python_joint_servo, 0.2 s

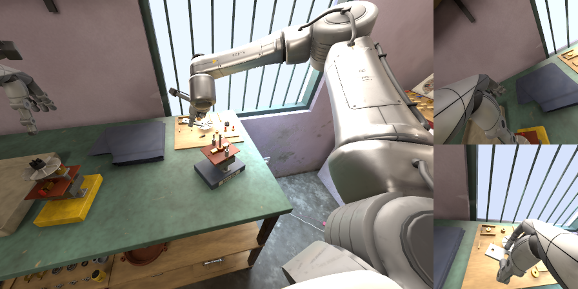R joints 104 63 -103 101 -117 62 -61, 697 -218 119, 26 25 -93, 75 -66 3, 12, tips 16 31 122, 18 70 124, 7 48 70, -11 45 63. L joints 77 57 -44 115 67 -99 66, 658 190 275, 0 0 -100, -100 0 0, 104, tips 9 10 133, 25 -112 135, 6 -113 135, -11 -113 131. Torso joints 629. Base. Head -27 41. Camera 132 -39 496, 67 -35 -65, -46 -89 0
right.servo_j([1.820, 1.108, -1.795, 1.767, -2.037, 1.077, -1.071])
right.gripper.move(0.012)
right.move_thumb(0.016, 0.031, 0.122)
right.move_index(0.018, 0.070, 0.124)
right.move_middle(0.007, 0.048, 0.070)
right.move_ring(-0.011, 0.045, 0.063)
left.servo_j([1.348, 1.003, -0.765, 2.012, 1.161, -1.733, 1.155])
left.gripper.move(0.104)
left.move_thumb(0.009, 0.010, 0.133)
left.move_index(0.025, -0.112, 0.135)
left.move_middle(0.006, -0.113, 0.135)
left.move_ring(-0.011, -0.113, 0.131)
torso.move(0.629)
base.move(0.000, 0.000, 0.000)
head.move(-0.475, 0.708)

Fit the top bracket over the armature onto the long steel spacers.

right.servo_j([1.893, 1.131, -1.792, 1.887, -1.982, 1.278, -0.905])
right.gripper.move(0.000)
right.move_thumb(0.018, 0.045, 0.118)
right.move_index(0.020, 0.056, 0.118)
left.servo_j([1.348, 1.003, -0.766, 2.012, 1.159, -1.732, 1.156])
